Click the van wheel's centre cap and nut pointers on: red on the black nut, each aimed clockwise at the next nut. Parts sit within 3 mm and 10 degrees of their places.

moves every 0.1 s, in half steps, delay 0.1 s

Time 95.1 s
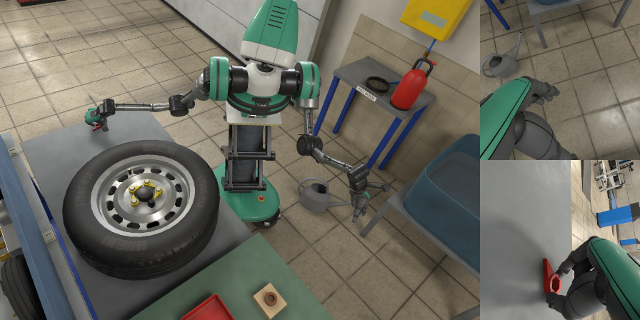C548 R346790560496590544400499493011t515527624i515563625m507544563r490542556l478541551e450756571 L654760423495582443435454440096t515512623i521394624m504394625r487393622l472396602e610746506

R510504496501538499500
R510504496501538499500
R513504496500538497500
R513504496499538499500
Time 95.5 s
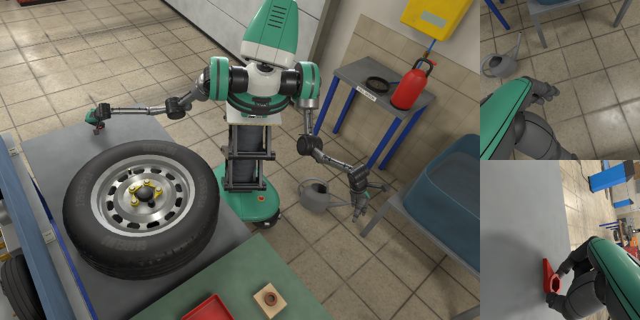C548 R348790559508589544402499520011t515527624i515563625m507544563r490542556l478541551e447755564 L654760423495582443435454440096t515512623i521394624m504394625r487393622l472396602e610746506

R511504497499538499500
R511504497500538497500
R511504497500538497500
R513504499500538500500
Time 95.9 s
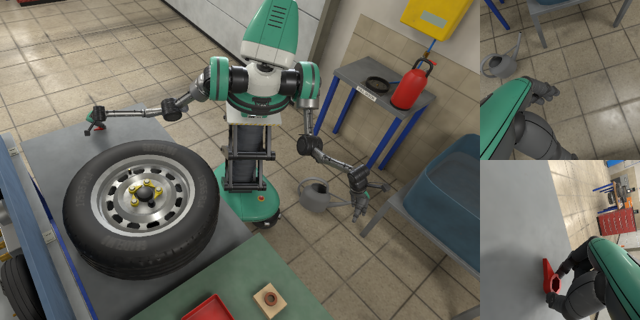C548 R351790558520590539411500546011t515527624i515563625m507544563r490542556l478541551e443752557 L654760423495582443435454440096t515512623i521394624m504394625r487393622l472396602e610746506

R513504499500538500500
R513506499500536497500
R511506497500532497500
R510506499499528499500
